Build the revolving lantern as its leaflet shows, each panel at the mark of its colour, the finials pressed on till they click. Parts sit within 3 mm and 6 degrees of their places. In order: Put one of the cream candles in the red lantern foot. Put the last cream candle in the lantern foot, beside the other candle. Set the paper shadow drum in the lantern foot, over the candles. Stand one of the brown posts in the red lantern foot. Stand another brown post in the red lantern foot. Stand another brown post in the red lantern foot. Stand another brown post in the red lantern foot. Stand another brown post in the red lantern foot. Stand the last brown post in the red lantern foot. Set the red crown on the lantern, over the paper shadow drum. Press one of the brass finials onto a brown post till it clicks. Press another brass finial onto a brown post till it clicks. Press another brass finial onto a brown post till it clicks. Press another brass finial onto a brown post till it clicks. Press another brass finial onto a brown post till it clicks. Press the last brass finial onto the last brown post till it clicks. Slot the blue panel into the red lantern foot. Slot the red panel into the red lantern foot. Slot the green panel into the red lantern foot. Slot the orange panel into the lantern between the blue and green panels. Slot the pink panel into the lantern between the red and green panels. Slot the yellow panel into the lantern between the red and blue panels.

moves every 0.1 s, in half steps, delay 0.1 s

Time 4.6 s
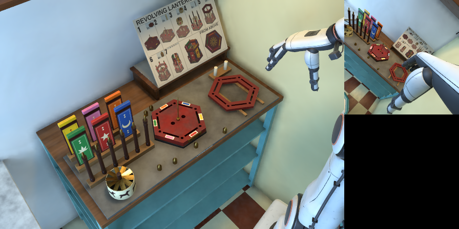C549 R594696462500600499423500564136t521485675i530648677m506649678r482650673l460647646e588629348

hold
B505499494
B516496479
B529492462
B537489452
B536489453
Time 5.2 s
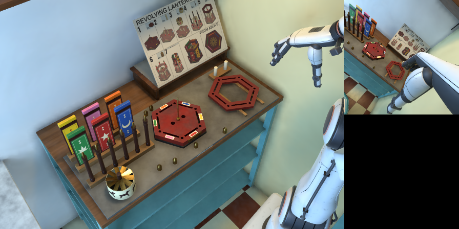C549 R599695469500600500429500570136t521484675i530648677m506649678r482650673l460647646e585629354

R500500500 B527492465
B513496482
hold
hold
R499498498
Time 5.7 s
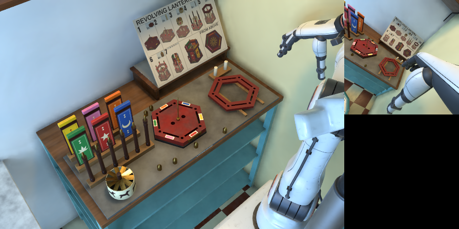C549 R605696477500600499435501576136t521484675i530648677m506649678r482650673l460647646e580629366

hold
hold
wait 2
Rr500499500
Ri502500500m501500500r500474501l501492504
Ri503500500m502500500r501432485l504456509
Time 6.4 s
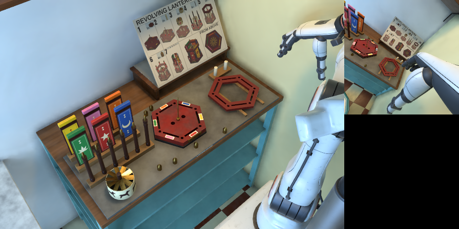C549 R605696477500600499435500576136t521484675i530648677m506649678r482650673l460647646e580629366

Ri503500500m503500500r503413443l509416484
Rr503442428l509421443
Rr502480442l506461435
Rr501498480l502493461
Rr500500497l500503489
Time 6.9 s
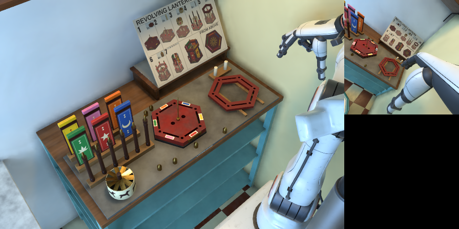C549 R605696477500600499435500576136t521484675i533648677m509649678r485557602l470553600e580629366

Rt502507502i497500500m497493500r500500497l501500496
Rt502509502i497494502m497485502
Rt504526505i499486504m497485501
Rt504531504i501485504m498485501
Rt503529502i501485503m499486500
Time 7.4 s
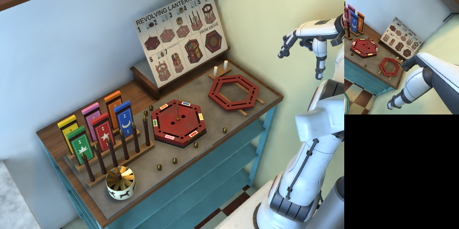C549 R605696477500600499435500576121t524496678i531642679m506636679r486557595l470555587e580629366

Rt502519499i500485502m500488500
Rt502512498i499485501m500488500
Rt501509498i499485501m500489500
Rt501509498i499487500m500490500
Rt501508498i500490500m501490500
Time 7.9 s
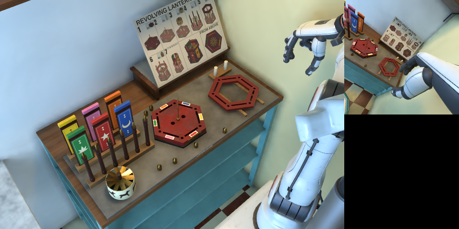C549 R605696477500600499435500576064t528531679i531617683m505616679r486557595l470555586e580629366

Rm501490500
Ri500496499m500490499
Rm500490499
R498500501t492499500i503484496m503496499l500501498
R487510512500504500500t492502500m504494499
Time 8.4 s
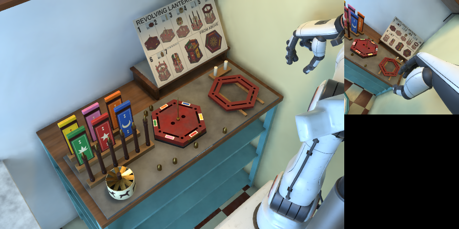C549 R605696477500600499435500576042t529539677i531605682m505599679r486557595l470555586e580629366

R473524527500510500500t494503500i502489497m503494500
R457538544500516500500t498504500
R444548558502518499500t500501499i500499499m500499499
R438554565502520499500t500507498i500496499m500498498r500500497l501500498
R436554565504522499500t500501500i500501500m500498500r500500499l501500500
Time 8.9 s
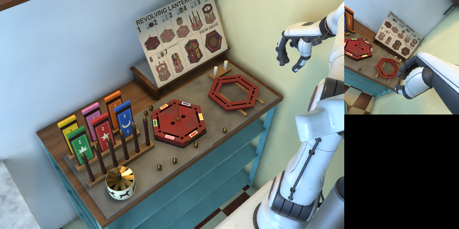C549 R597703486500600498443501582028t521542677i534590678m509592678r486557594l469556585e581629368

R436554565504522501500
R436554565504522501500r500500501
R439554567504522501500
R437554567506522500500
R436554565506520500500
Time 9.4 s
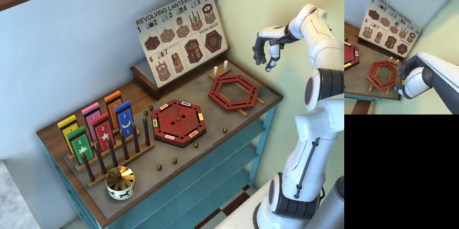C549 R580719504500600497461503592026t521543677i534590678m509590678r486557593l470556584e582631378

R436556565504520501500
R436554565504522501500
R438552565506522500500
R436554565506522498500
R436554565504522499500
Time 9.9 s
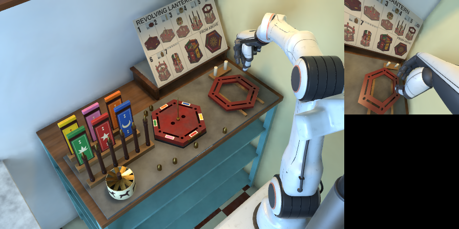C549 R564734523500600498480502598026t521543677i534590678m509590678r486557594l470556584e579635395

R434554566504520501500
R436554565504520501500
R441552562504520499500
R446548556504520499500
R457536544504516501500
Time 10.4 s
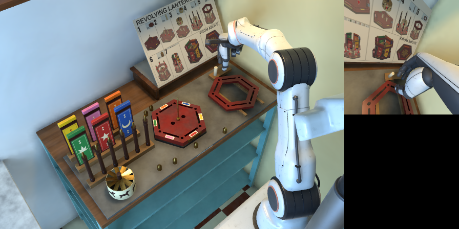C549 R547749540500600498500502600026t521543677i534590678m509590678r486557594l470556584e570645414

R471522530504510501500
R488508514
R495502504
hold
hold
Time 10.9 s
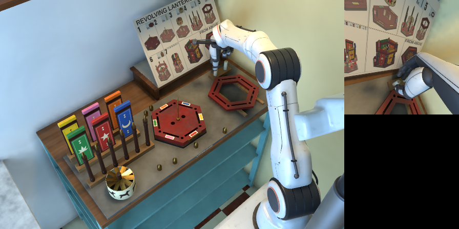C549 R540755548500600499508501600026t521543677i534590678m509590678r486557594l470556584e566652421

hold
hold
R501496498
R503494497
hold
hold
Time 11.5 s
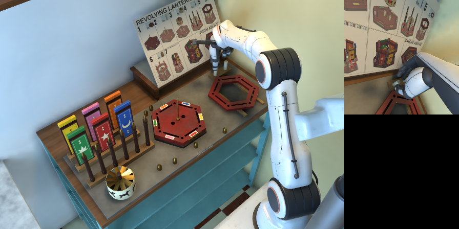C549 R540755548500600500508500600026t521543677i534590678m509590678r486557594l470556584e566651421

hold
R502518499
R504536501500502500500
R506544500499502498500
R506534500
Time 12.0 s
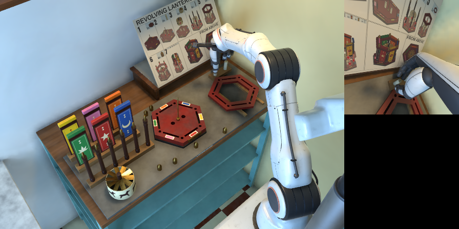C549 R541760548500600500509500600026t521543677i534590678m509590678r486557594l470556584e566653423

R504520499
hold
hold
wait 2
Rt500505500i500495500m500495500
hold
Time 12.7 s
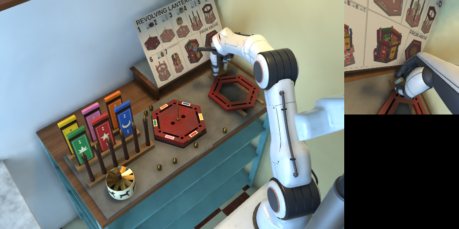C549 R542764548501600500509500600026t521543677i534590678m509590678r486557594l470556584e565654424

Rt500505500i500495500m500495500
Rt500505500i500495500m500495500
Rt500504500i500495500m500495500
Rt500504500i500495500m500494500
Rt500505500i500495500m500494500
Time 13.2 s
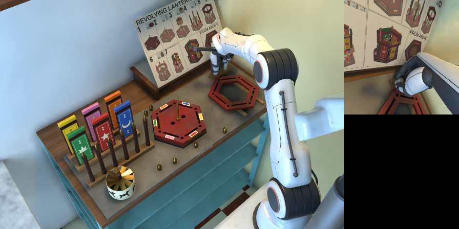C549 R542764548501600500509500600010t521551677i534582678m509581678r486557594l470556584e565654424

Rt500504499i500498499m500498499
Rt501512496i499495498m499496497r500501497l500500498
Rt502520492i498492496m499492495r500500496l500500496
Rt502521492i497489496m499490495r500500496l501500496
Rt502520493i497487496r500500496l501501496
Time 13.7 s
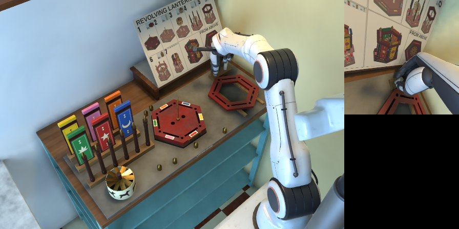C549 R542764548501600500509500600004t522555676i534581678m509578677r486557590l470556582e565654424

Ri497486495r500500496l501501496
Rr500501496
Rr500501496l500501497
Ri497490496m500493497l502498500
hold
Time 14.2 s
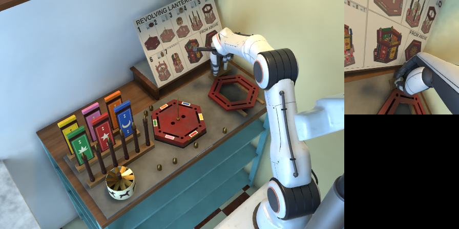C549 R542764548501600500509500600003t522555676i534581678m508577677r486558584l470557576e565654424

hold
Ri498488496l501498501
hold
Ri498490496l502498501
hold
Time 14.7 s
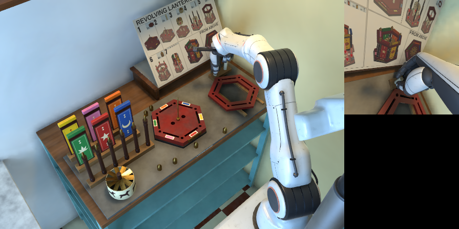C549 R542764548501600500509500600003t522555676i535581678m509577677r486558584l471554578e565654424

hold
hold
hold
R499474498
R499450496
R493440485
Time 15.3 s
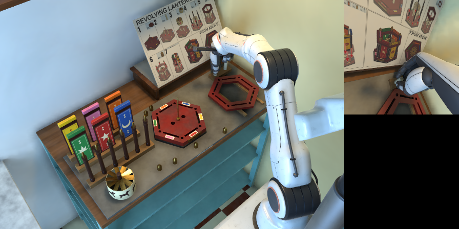C549 R542762548501600500509500600003t522556676i535582678m509577677r486558584l472553578e566654424

R486446469500498500500
R470458442500494500500
R457466421500490500500
R451472406498490499500
R450474402498490499500
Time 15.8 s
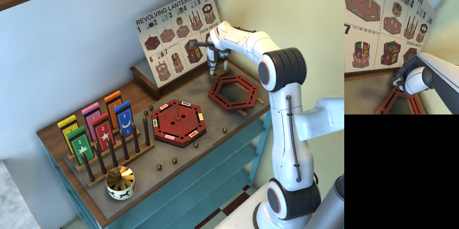C549 R536750537501600501505499600002t522556676i535582678m509577677r486558584l472553578e566645412

R447482401498490501500
R447490401498488501500
R447500401496488501500
R447508399496488501500
R447514401496490499500
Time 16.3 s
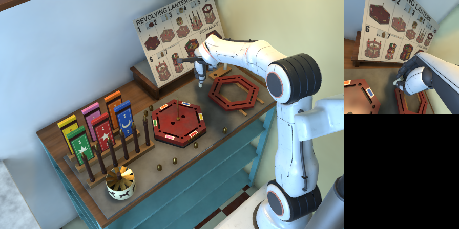C549 R522746511501600502495499600002t522556676i535582678m509577677r486558584l472553578e566635393

R447520401498490499500
R450524404498490501500
R455524413496490501500
R465520431496492501500
R475516453496494501500
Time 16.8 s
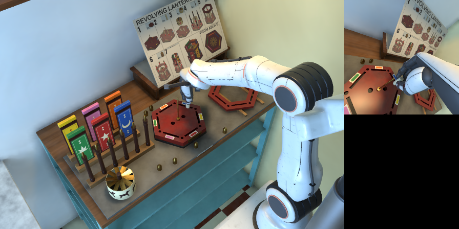C549 R508751486502600502486499599002t522556676i535582678m509577677r486558584l472553578e567632381

R489508476
hold
R499500498
hold
R502500499
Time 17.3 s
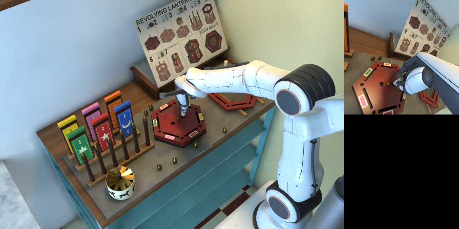C549 R504753480501600500483500599002t522556676i535582678m509577677r486558584l472553578e567632380

R504508501501500504500
R507516502502500508500
R506520500500500506500
R504516499
hold
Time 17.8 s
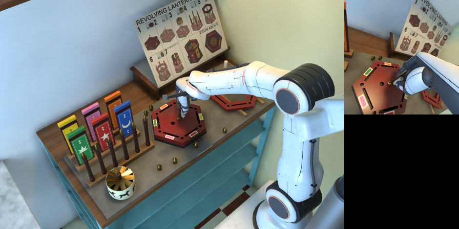C549 R505756480498600500483499599002t522556676i535582678m509577677r486558584l472553578e567632381

hold
R500498500
hold
R502500499
R501508498
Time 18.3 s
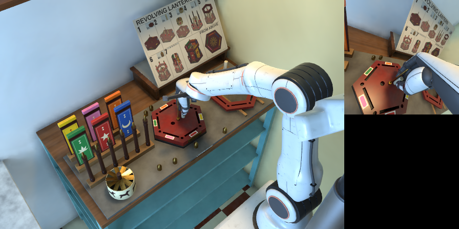C549 R505757480498600500483499599002t522556676i535582678m509577677r486558584l472553578e567632381

R501516498
R500518500
R502516499
R502508499
hold
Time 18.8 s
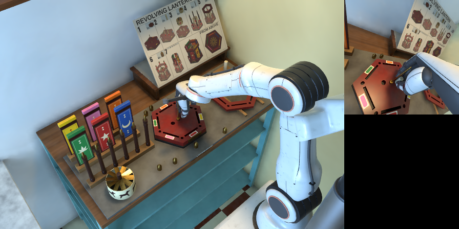C549 R505761480498600500483499598002t522556676i535582678m509577677r486558584l472553578e565633383

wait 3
R502500499
hold
R502502499
hold
hold
R500500500t501509497i499495498m500496498l500500501
Rt500501500i500499500m500499500l500500501
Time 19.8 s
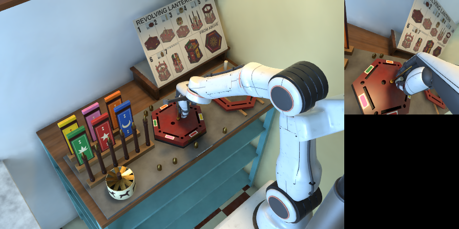C549 R505761480497600500483499599002t522556676i535582678m509577677r486558584l472553578e565633383

R502500499t500499500i500501500m500501500l501500500
Rt500499500i500502500m500502500l501500500
Rt500498500i500502500m500503500
R500498500t500498500i500502500m500504500
Rt499491500i500508500m500512501r500499503l500501502
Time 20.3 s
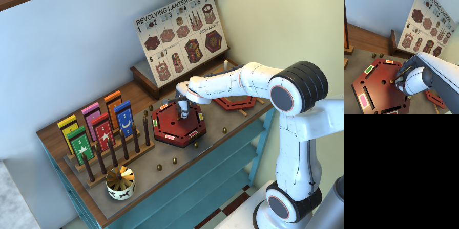C549 R505761480497600500483499599007t522553676i535585678m509579677r486558584l471553578e565633383

Rt499491500i499507499r500499506
Ri499503500l500502505
Ri499499500m500501500r499501505
R502494499r500500503l500502503
R502476499r500500503
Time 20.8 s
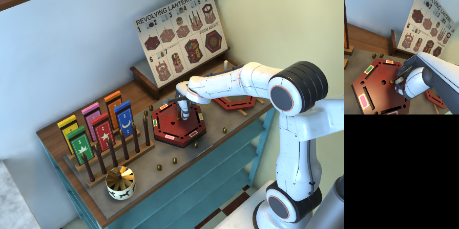C549 R505761480498600500483499599026t521544676i534591678m509591678r486557590l470554583e565633383

R502454499t500499501r500500502l500501501
R506442505
R510444514500502500500
R526464538500504500500
R542486563499506498500
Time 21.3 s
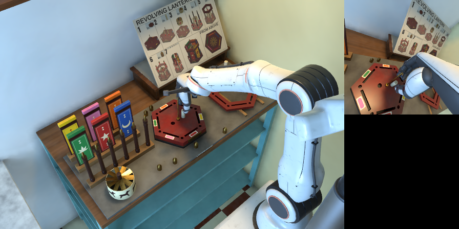C549 R506750482497600501483499599026t521543677i534590678m509590678r486557593l470556585e569631379

R551498581499506498500
R556498590500508500500
R559498593502510499500
R562500594501510498500
R561500592501510498500
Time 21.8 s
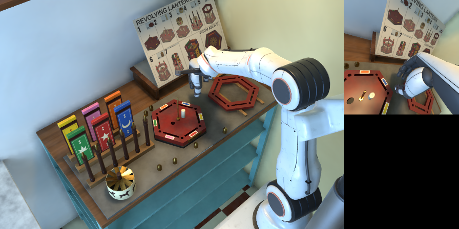C549 R519749503498600500490500599026t521543677i534590678m509590678r486557593l470556585e568634389

R561500592504510499500
R561500592504510499500
R561500592503510497500
R562498594503510497500
R559500593502508499500
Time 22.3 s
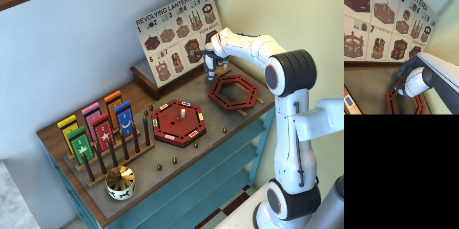C549 R535749528499600499499501600026t521543677i534590678m509590678r486557593l470556585e568641406

R559500593502508499500
R559500591503510497500
R553502580503510497500
R544508564504508499500
R527520542
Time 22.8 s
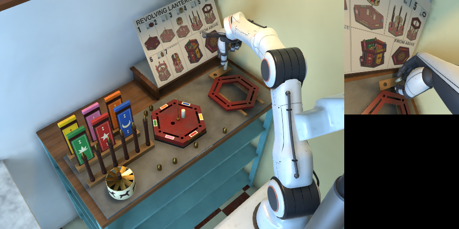C549 R550750553500600498507502600026t521543677i534590678m509590678r486557593l470556585e570653424

R512526519
R504518505
hold
R499498498
hold
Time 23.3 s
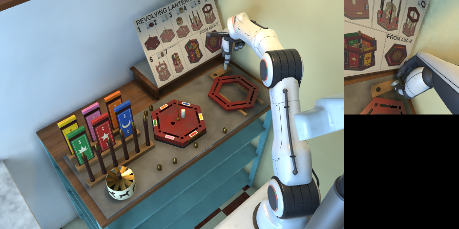C549 R555755559500600499508501600026t521543677i534590678m509590678r486557593l470556585e571658429

hold
hold
hold
R499496496
hold
hold
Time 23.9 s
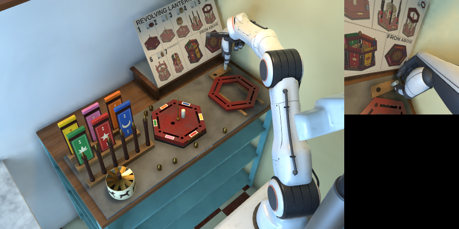C549 R554755559500600500508500600026t521543677i534590678m509590678r486557593l470556585e571658429

hold
R501518498
R501536498499502498500
R501544498
R499534498
R501520496
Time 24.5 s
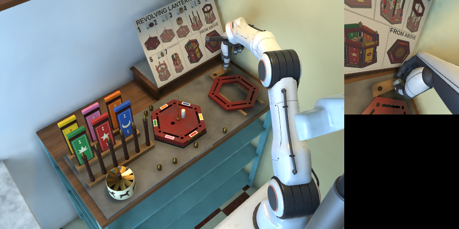C549 R554761559501600499509501600026t521543677i534590678m509590678r486557593l470556585e570660430

R501506498
hold
hold
Rt500504500i500497500m500498500
Rt500506500i500495500m500495500
Rt500506499
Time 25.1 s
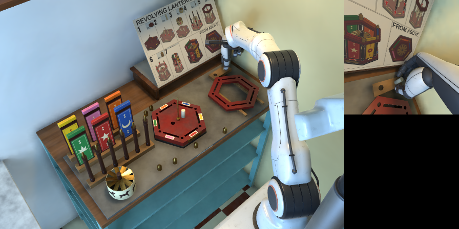C549 R555764559501600499509501600025t521543677i534589678m509589678r486557593l470556585e570660431

Rt500506500i500495500m500495500
Rt500505500i500495500m500495500
Rt500504500i500495500m500495500
Rt500505500i500495500m500495500
Rt500501500i499499500m500495500
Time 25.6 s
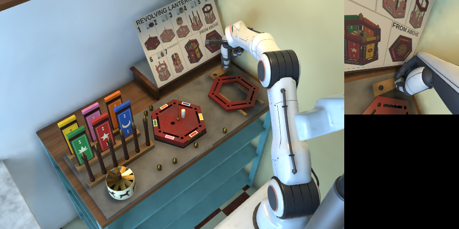C549 R555764559501600499509501600009t521552677i534582678m509581678r486557593l470556585e570660431

Rt501508497i499496498m500497498r500500499l500500499
Rt502517494i498493497m500494496r500500496l501500496
Rt502521493i498491497m500493496
Rt501519494i498491497r500500496l501501496
Ri498490496m499492496r500500496l501501496
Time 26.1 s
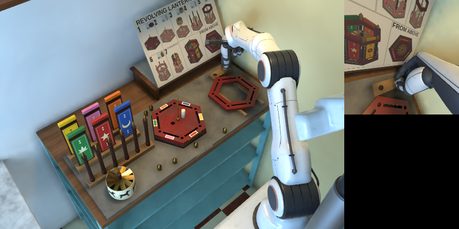C549 R555764559501600499509501600004t522554676i534581678m509580677r486557590l470556581e570660431

Rt501518493i498489496r500501496
Rt502519493m499491495r500501496l500501497
Rm500491496r500501497l502498500
Rl502498500
hold
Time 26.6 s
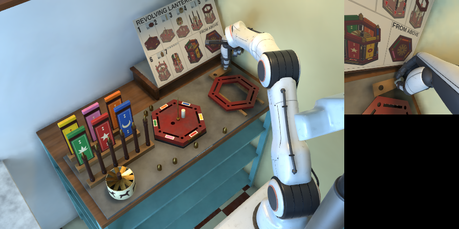C549 R555764559501600499509501600003t521555676i535580678m508579677r486558584l470557577e570660431

Rl501498501
hold
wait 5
R499474498
R499450498
R499432498
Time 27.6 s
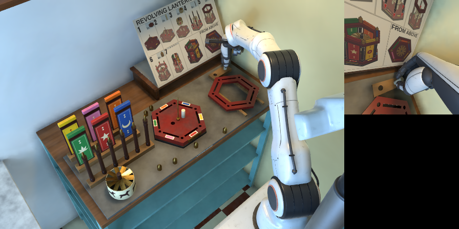C549 R554761559501600499509501600003t522555676i535580678m509579677r487558584l471554578e570660431

R498434494
R492438486500494500500
R484450474500486500500
R469452453500476500500
R458448437500468500500
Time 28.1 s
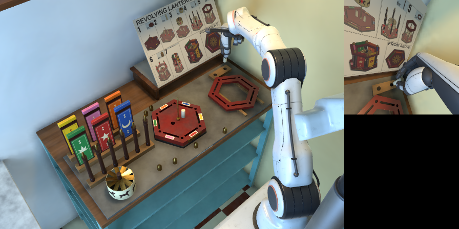C549 R552745555501600500502500600003t522555676i535580678m509579677r487558584l471554578e571654425

R453446426500464500500
R450446425498464501500
R450446423496462501500
R450444423496460501500
R450444425497462503500
